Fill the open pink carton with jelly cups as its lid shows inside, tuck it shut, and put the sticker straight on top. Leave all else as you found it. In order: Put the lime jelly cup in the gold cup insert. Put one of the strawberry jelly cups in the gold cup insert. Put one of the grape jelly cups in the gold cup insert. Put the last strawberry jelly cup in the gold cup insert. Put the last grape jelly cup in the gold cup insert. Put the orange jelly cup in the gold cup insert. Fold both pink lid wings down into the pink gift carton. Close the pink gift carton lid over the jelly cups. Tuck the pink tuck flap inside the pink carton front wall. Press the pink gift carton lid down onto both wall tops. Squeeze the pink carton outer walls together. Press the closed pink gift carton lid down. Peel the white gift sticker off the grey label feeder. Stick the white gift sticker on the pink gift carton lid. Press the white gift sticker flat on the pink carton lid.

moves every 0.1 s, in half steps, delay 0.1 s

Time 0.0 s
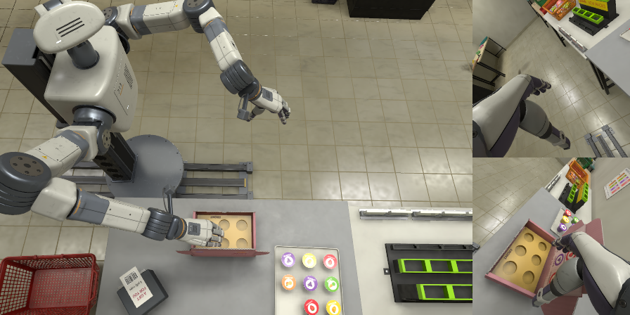C567 R480750295500600500600500498096t515488623i521606624m504606625r487607622l472604602e396648302 L532718380500600500400500502096t515512623i521394624m504394625r487393622l472396602e478684458

hold
Lm500502500
Li498500500m500519499r500511501l500502501
Li496500500m500544485r500542494l502524507
Li495500500m502555462r502563467l506554496
Lm502541456r503551448l507561468
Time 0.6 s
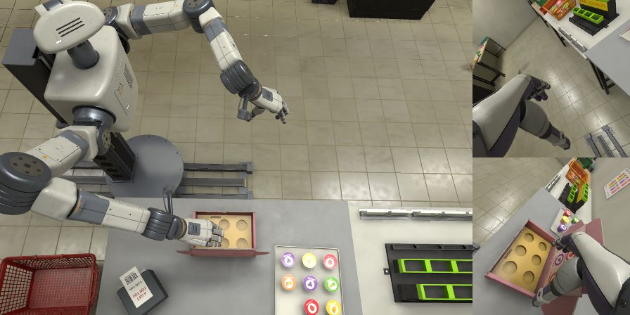C567 R480750295500600500600500498096t515488623i521606624m504606625r487607622l472604602e396648302 L532718380500600500400500502086t515512623i518395624m504428617r487423620l473411608e478684458

Li498500500m502517469r502523457l505538455
Ll501511465
Lm500501494l500500486
Lm500500496r500500498l500498495
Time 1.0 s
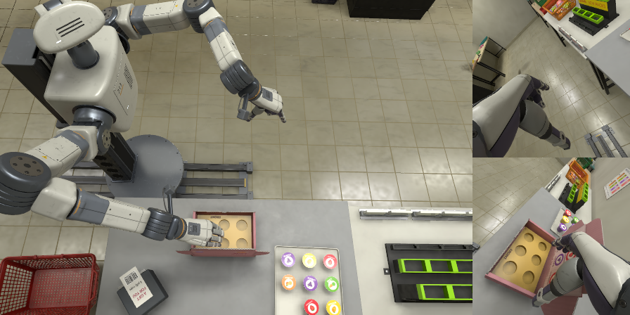C567 R480750295500600500600500498096t515488623i521606624m504606625r487607622l472604602e396648302 L532718380500600500400500502072t515512623i516395624m506456578r490461571l478462564e478684458

Rm500498500 Lr500500498l500499497
Ri498500500m500481499r500489501l500498501 Lr500500498
Ri496500500m500456485r500458494l502476507 Lr500500498l501500499
Ri495500500m502445462r502437467l506446496 Ll501500499
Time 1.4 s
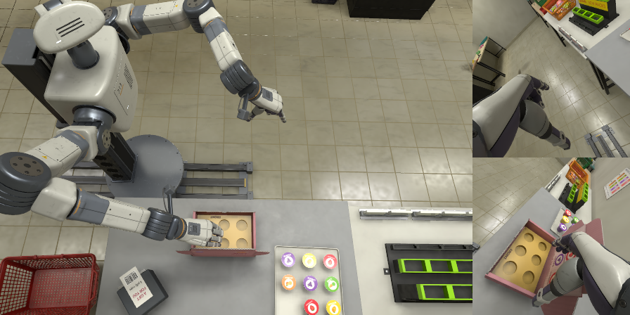C567 R480750295500600500600500498096t515488623i520606624m504594625r487599622l472602603e396648302 L532718380500600500400500502072t515512623i515394624m506456575r490461568l478461560e478684458

Rm502459456r503450448l507439468 Lr500500499
Ri498500500m502483469r502477457l504463454 Lr500499499
Rl502489464
Rm500499494l500500487 Lr500499499
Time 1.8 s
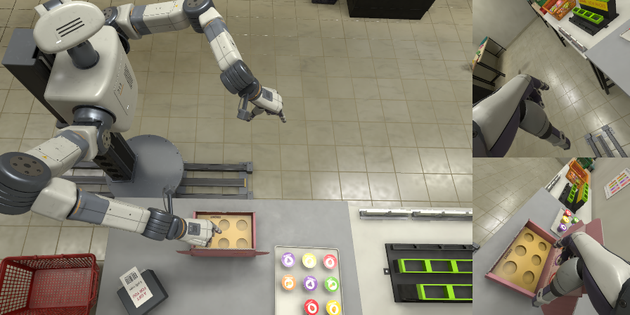C567 R480750295500600500600500498071t515488623i516605624m506544579r490540572l478538569e395648302 L532718380500600500400500502072t515512623i515394624m506456575r490460567l479461560e478684458

Rm500500496r500500498l501500498
R500498500r500500498l501500498 L500498500
R500490500r500500498e500490500 L500490500e500490500
R500478500r500500498l500500498e500476500 L500476500e500476500
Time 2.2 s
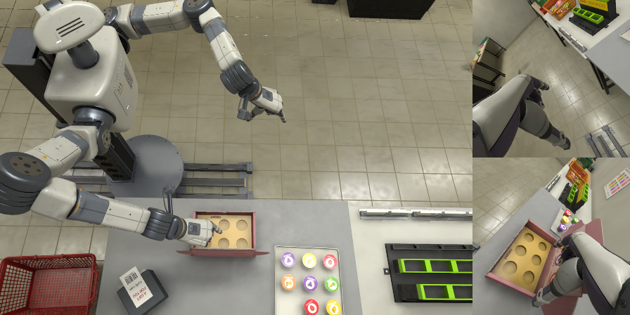C567 R480750295500600500600500498072t515488623i515605624m506544575r490539569l479538562e395648302 L532718380500600500400500502072t515512623i515394624m506456575r490460566l479461560e478684458

R500464500r500500498l500500499e501464498 L500464500e500464500
R500456500e500456500 L500456500e500456500
R500446500r500501499l500501499e497452503 L500448500e498452499
R500446500e494452504 L500446500e498450499
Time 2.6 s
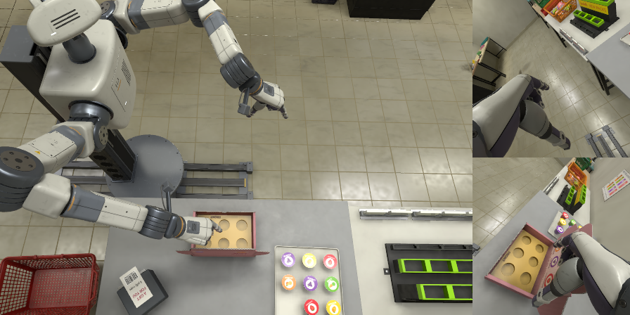C567 R480742295500600500600500498072t515488623i515605624m506544575r490539567l479539560e395641302 L532710380500600500400500502072t515512623i515394624m506456575r490460566l479461560e477677458

R500450500r500501499e497454501 L498450499e498454499
R500452500e497454501 L500452500e500454500
R500456500e500456500 L500458500e500456500
R500456500e500456500 L500456500e500456500
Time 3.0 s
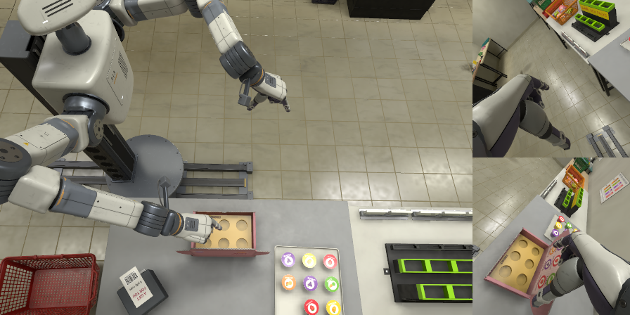C567 R480732295500600500600500498072t515488623i515605624m506544575r490540566l479539560e395632303 L532700380500600500400500502072t515512623i515394624m506456575r490460566l479461560e477668458

R500456500e500456500 L500454500e500456500
R500458500e501456498 L500456500e500456500
R500456500e501456498 L500458500e500456500
R500456500e500454500 L500456500e500454500
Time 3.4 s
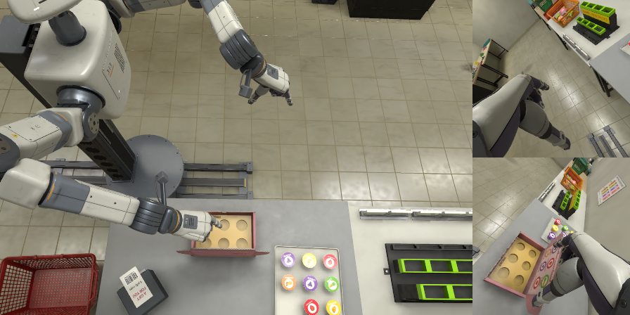C567 R480723295500600500600500498072t515488623i515605624m506544575r490540566l479539560e394623303 L532691380500600500400500502072t515512623i515394624m506456575r490460566l479461560e477659458

R500458500e502456501 L500458500e500456500
R500458500e500458500 L500458500e500458500
R500458500e500458500 L500458500e500458500
R500458500e500458500 L500458500e500458500
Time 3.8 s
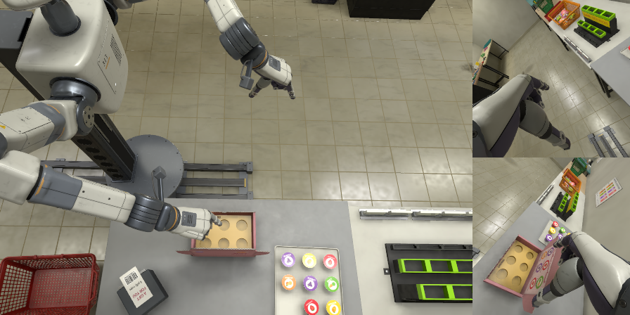C567 R480714295500600500600500498072t515488623i515605624m506544575r490540566l479539560e395614303 L532682380500600500400500502072t515512623i515394624m506456575r490460566l479461560e477650458

R500458500e500458500 L500458500e500458500
R500458500e500458500 L500458500e500458500
R500458500e501458498 L500458500e500458500
R500460500e503456499 L500460500e502458501
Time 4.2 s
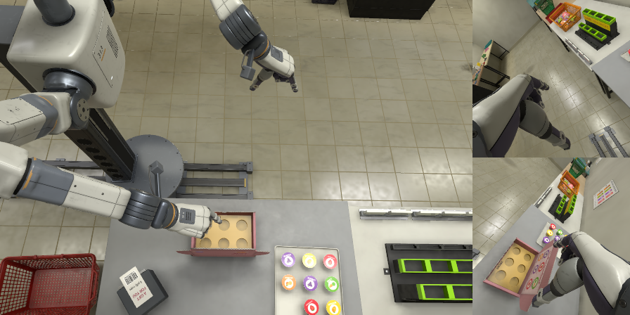C567 R480705295500600500600500498072t515488623i515605624m506544575r490540566l479539560e394605303 L532673380500600500400500502072t515512623i515394624m506456575r490460566l479461560e477641458

R500464500e505456497 L500462500e501458503
R500472500e508464496 L500472500e503466503
R500484500e503478497 L500484500e502480501
hold
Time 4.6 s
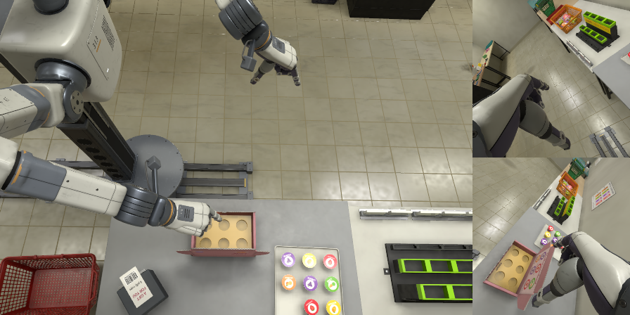C567 R480699295500600500600500498072t515488623i515605624m506544575r490540566l479539560e395597302 L532667380500600500400500502072t515512623i515394624m506456575r490460566l479461560e477633458

hold
hold
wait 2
L499502497497500501500
L497506491492500504500
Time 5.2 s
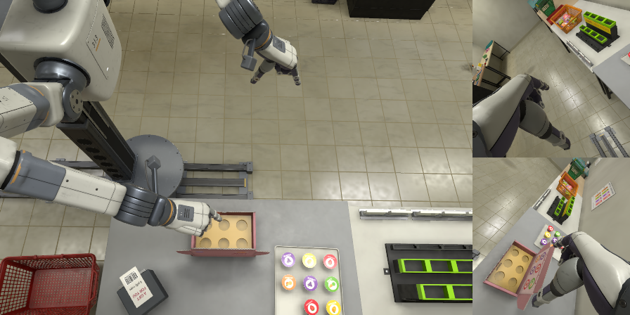C567 R480699295500600500600500498072t515488623i515605624m506544575r490540566l479539560e396596302 L532666380500600500400500502072t515512623i515394624m506456575r490460566l479461560e478633458

L494514481485500508500
L487522470475498511500
L481528458467498516500e509526511
L473530449456496523500e512534515
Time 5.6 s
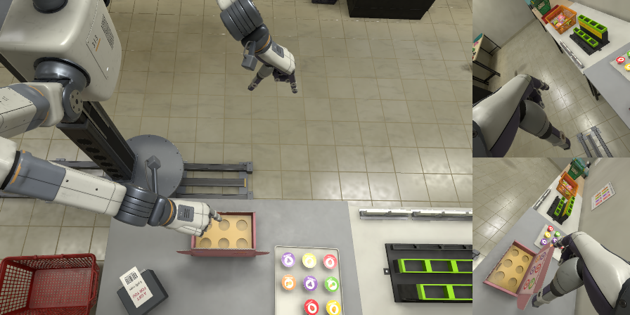C567 R480699295500600500600500498072t515488623i515605624m506544575r490540566l479539560e396596302 L529670375494599487400495502072t515512623i515394624m506456575r490460566l479461560e479635459

L467530440447494531500e513544517
L460526436439490537500e516558522
L453516432432486545500e515568524
L451502431425482553500e513574523
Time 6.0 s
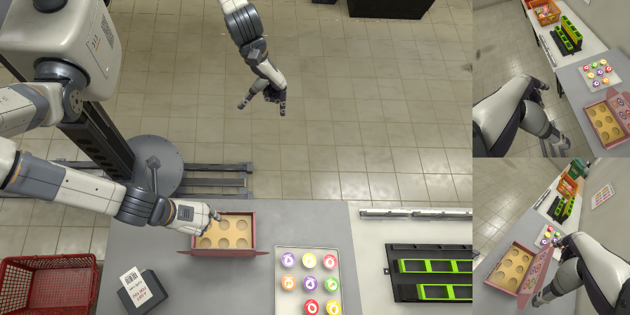C567 R480699295500600500600500498072t515488623i515605624m506544575r490540566l479539560e396596302 L522675362476584452404474503072t515512623i515394624m506456575r490460566l479461560e481644462

L453488438421478564500e509578530
Re497500501 L457470447418474576500e504586531
L468452464414472585500e499596534
L484442486411470595500e494604536
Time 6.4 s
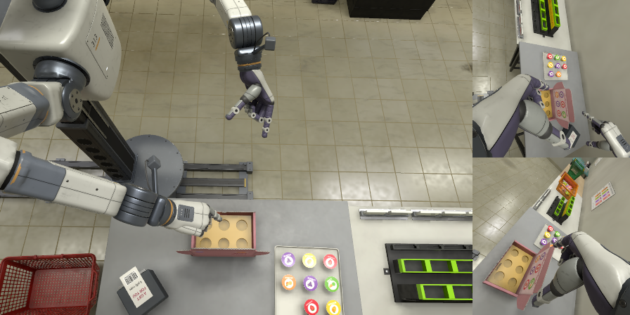C567 R480699295500600500600500498072t515488623i515605624m506544575r490540566l479539560e396596302 L512669348460529413424436514072t515512623i515394624m506456575r490460566l479461560e483659468

L504430512410468605500e487604540
L526430541408468617500e478610541
L549438569408470623500e470612540
L571456598404474628500e459614541
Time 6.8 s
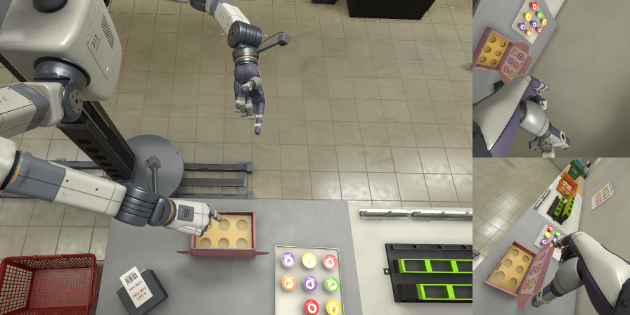C567 R480699295500600500600500498072t515488623i515605624m506544575r490540566l479539560e396596302 L515652352489451414475417550072t515512623i515394624m506456575r490460566l479461560e481680475

L588478627401476631500e449614544
L597508651399480631500e439610543
L598544672393482631500e428608543
L591578687390480627500e418604542
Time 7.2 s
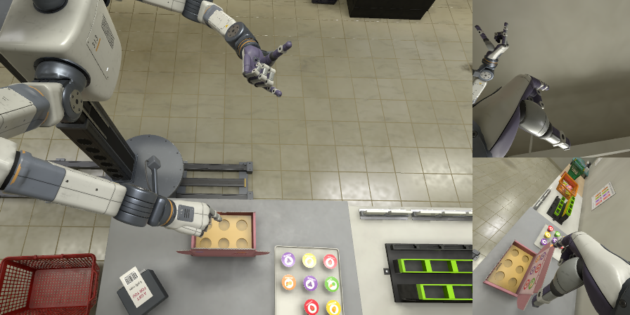C567 R480699295500600500600500498072t515488623i515605624m506544575r490540566l479539560e395596302 L535649379561430463521469593072t515512623i515394624m506456575r490460566l479461560e472701484

L577610697383478623500e410600541
L559642701381476616500e404592541
L532656692383472604500e402578539
L506666682387466593500e401564538
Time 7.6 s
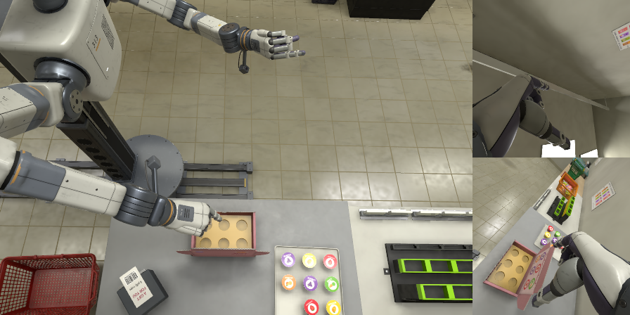C567 R480699295500600500600500498072t515488623i515605624m506544575r490540566l479539560e395596302 L551674419599491510497555583072t515512623i515394624m506456575r490460566l479461560e455719493

L479670668394460584500e403552537
L457666652405454576500e408542536
L438658635418450567500e416530535
L423644616431448561500e424520531
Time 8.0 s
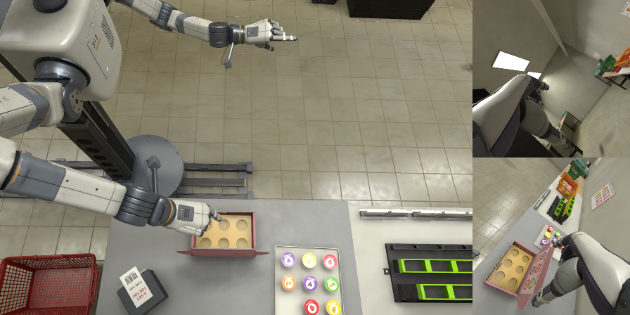C567 R480699295500600500600500498072t515488623i515605624m506544575r490540566l479539560e395596302 L545710452581556517441578523072t515512623i515394624m506456575r490460566l479461560e436730502

L415630596443450557500e434514528
L409616581453452552500e440508526
L406602567463456549500e447504525
L403586556470460545500e454500523
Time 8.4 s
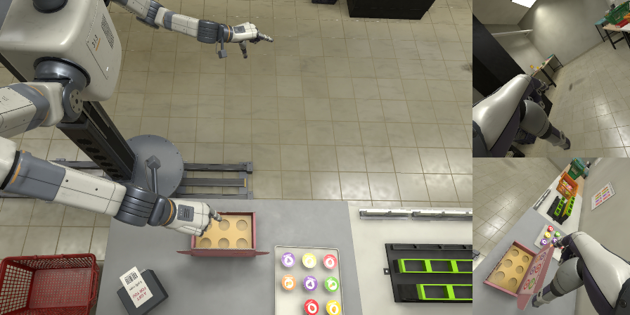C567 R480699295500600500600500498072t515488623i515605624m506544575r490540566l479539560e395596302 L526737471549587510418549472072t515512623i515394624m506456575r490460566l479461560e421733508

L406572548478462541500e461500521
L410560541483466539500e466498518
L415550533486470535500e471496518
L424540525490476530500e474496514
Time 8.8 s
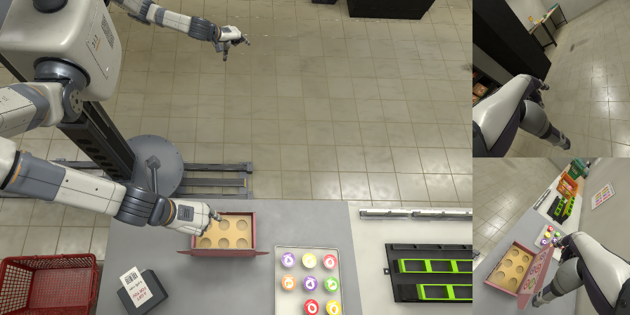C567 R480699295500600500600500498072t515488623i515605624m506544575r490540566l479539560e395596302 L506751480521598504419520446072t515512623i515394624m506456575r490460566l479461560e412733513

L434532522494480525500e479496512
L446524518495484521500e484496509
L456516513496488518500e489496507
L470510509498492512500e494498504
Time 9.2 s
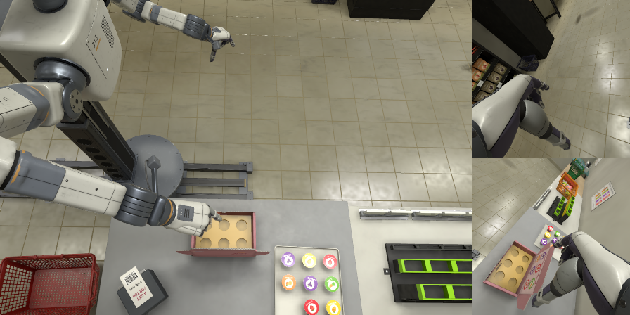C567 R480699295500600500600500498072t515488623i515605624m506544575r490540566l479539560e395596302 L493757484505600500425504434072t515512623i515394624m506456575r490460566l479461560e407732516

L484506505500494506500e497498501
hold
L498500499
hold
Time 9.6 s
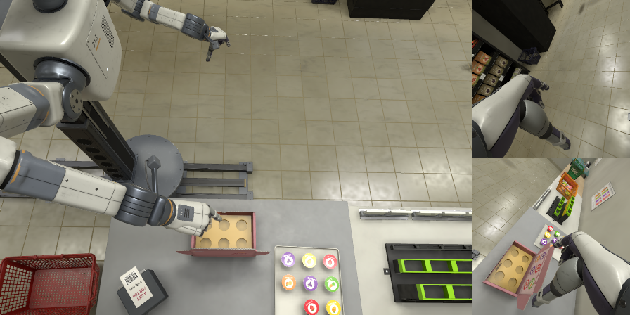C567 R480699295500600500600500498072t515488623i515605624m506544575r490540566l479539560e396596302 L490758485501600500427500432072t515512623i515394624m506456575r490460566l479461560e406731516

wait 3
R502502501501498498500
R506504502501498496500
R509506503502496494500
R513508504501494490500
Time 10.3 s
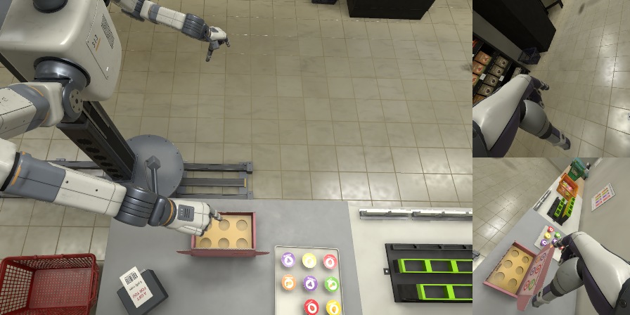C567 R481699296501600500600499499072t515488623i515605624m506544575r490540566l479539560e395597301 L490758485501600500427500432072t515512623i515394624m506456575r490460566l479461560e406731516

R517512506503492486500
R518516508503492484500e496532469
R521518507501492484500
R523520506499492483500
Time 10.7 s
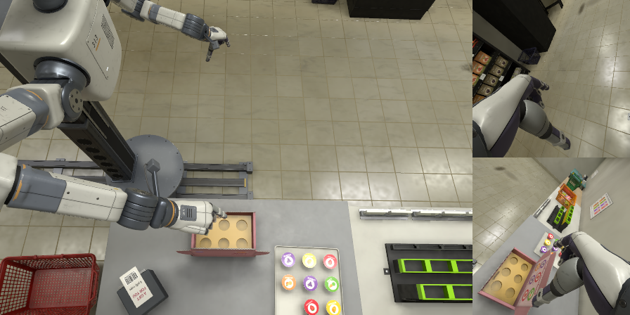C567 R484701297510600503599490504072t515488623i515606624m506544575r490540566l479539560e394602295 L490758485501600500427500432072t515512623i515394624m506456575r490460566l479461560e406731516

R527524507498492480500
R527528507498494480500e492564455
R527534507496496482500e494570454
R525540506495498484500e496578454
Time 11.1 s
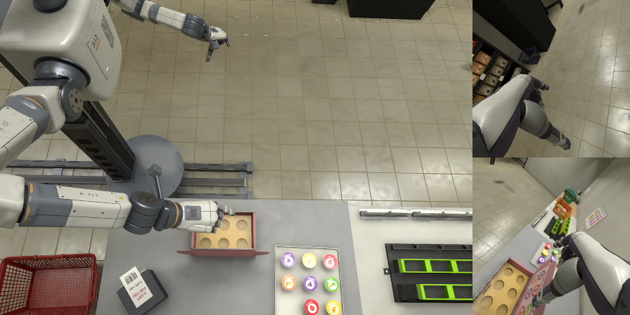C567 R490706298522598503597478509072t515488623i515606624m506544575r490540566l479539560e393612288 L490758485500600500427500432072t515512623i515394624m506456575r490460566l479461560e406732516

R523544508492498487500e498584457
R521552513491498490500e501588460
R517558518489498496500e506594464
R513564525489498501500e508598469
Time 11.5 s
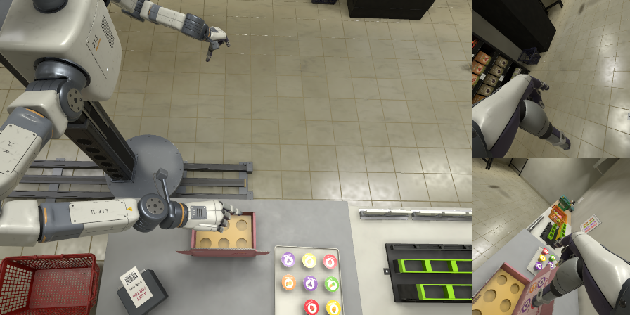C567 R495714300531595499595469511072t515488623i515606624m506544575r490540566l479539560e393629279 L490758485501600500427500432072t515512623i515394624m506456575r490460566l479461560e406732516

R508568532488494504500e511600474
R502572543488490511500e515600480
R499574554489486515500e521602488
R493574565492482518500
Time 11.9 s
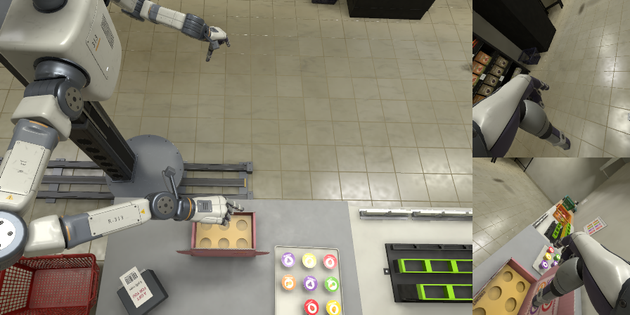C567 R497728306528596492595473517072t515488623i515606624m506544575r490540566l479539560e395649273 L490758485501600500427500432072t515512623i515394624m506456575r490460566l479461560e406731516

R488570574491476520500
R485562583493470521500e524590504
R480558592495464521500
R479548594497462520500
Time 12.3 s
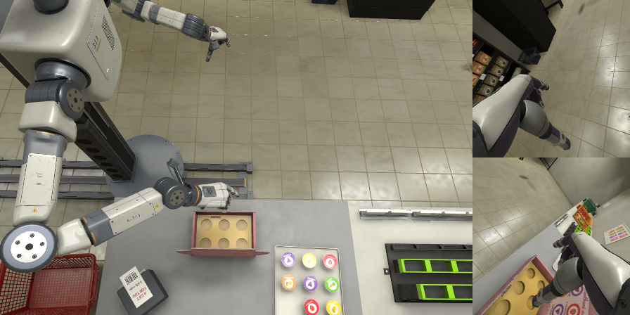C567 R494743320516598491594488532072t515488623i515606624m506544575r490540566l479539560e400669273 L490758485501600500427500432072t515512623i515394624m506456575r490460566l479461560e406732516

R476542595500460519500 L500502500499500502500
R474532597501458515500e528574522
R473524592504456512500e526566523
R473516586505458510500e524558523
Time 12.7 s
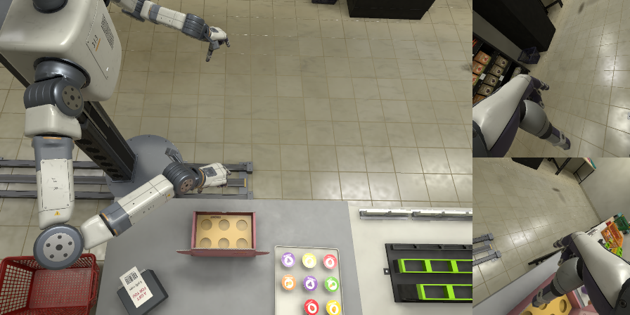C567 R489751340506600492582500557072t515488623i515606624m506544575r490540566l479539560e406684277 L490758485500600500427500432072t515512623i515394624m506456575r490460566l479461560e406732516

R476508576506460508500e524548523
R476506570506464506500e522542522
R480502559505470504500e519534519
R484500547506476502500e514526515
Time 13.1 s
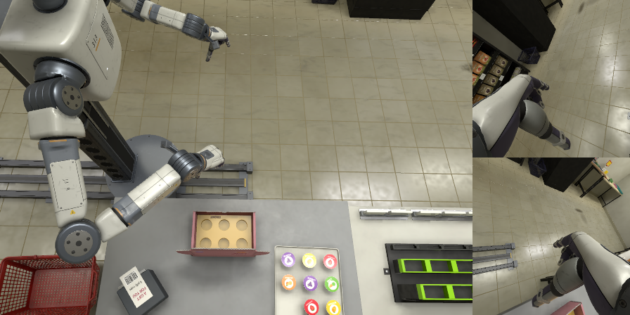C567 R484754356501600497563502577072t515488623i515606624m506544575r490540566l479539560e411694281 L490758485500600500427500432072t515512623i515394624m506456575r490460566l479461560e406731516

R489498534504482501500e511518510
R493500521504488501500e506512506
R497500509502494501500
hold
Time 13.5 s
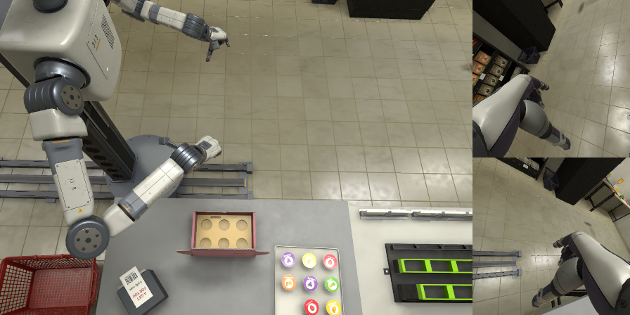C567 R481753364500600500552500585072t515488623i515606624m506544575r490540566l479539560e413699284 L490759485500600500427500432072t515512623i515394624m506456575r490460566l479461560e406732516

R498500499
hold
hold
hold
B502500496
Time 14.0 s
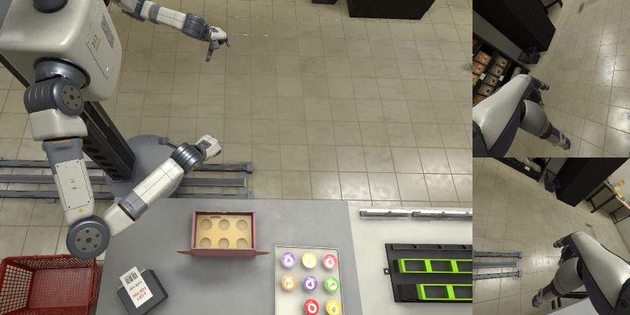C567 R481753364500600500551500586072t515488623i515606624m506544575r490540566l479539560e413699284 L490758485500600500427500432072t515512623i515394624m506456575r490460566l479461560e406732516

B504500489
B507500482
B510500475
B513501469
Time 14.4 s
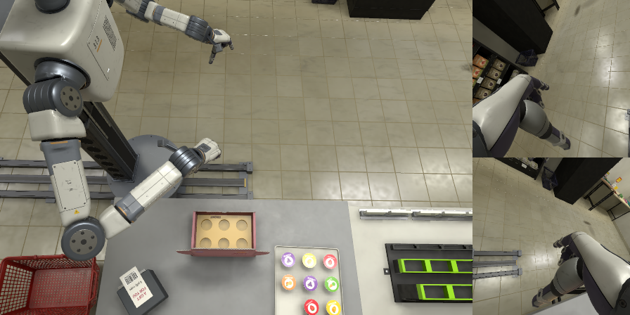C567 R481753360500600500555500584072t515488623i515606624m506544575r490540566l479539560e411699283 L494758480500600500424500435072t515512623i515394624m506456575r490460566l479461560e411732515

B516501463
B520501456
B523503450
R503502499 B525505444
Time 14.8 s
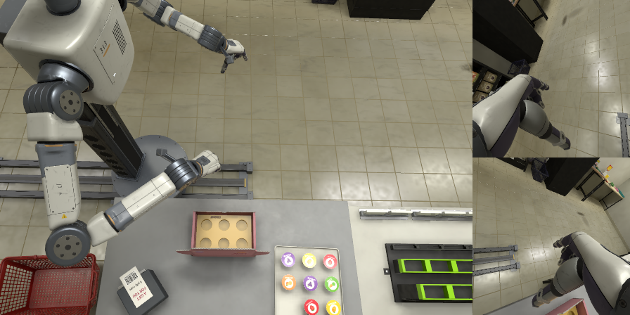C567 R481753348500600500565500576072t515488623i515606624m506544575r490540566l479539560e403699280 L509758466500600500417500444072t515512623i515394624m506456575r490460566l479461560e429732511

B528506439
B531507436
B534509430
B535512427
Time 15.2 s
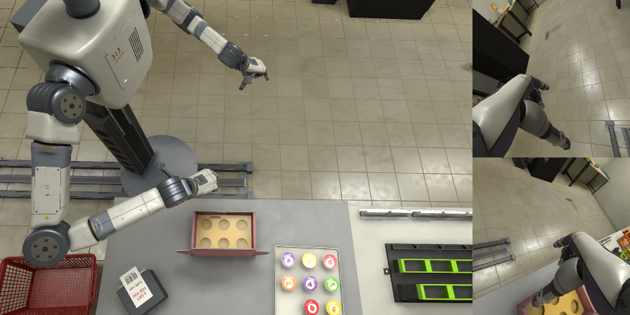C567 R480753332500600500578500563072t515488623i515606624m506544575r490540566l479539560e391699280 L530758442500600500408500461072t515512623i515394624m506456575r490460566l479461560e459732502

B536516425
B538519421
B538521420
B538524418
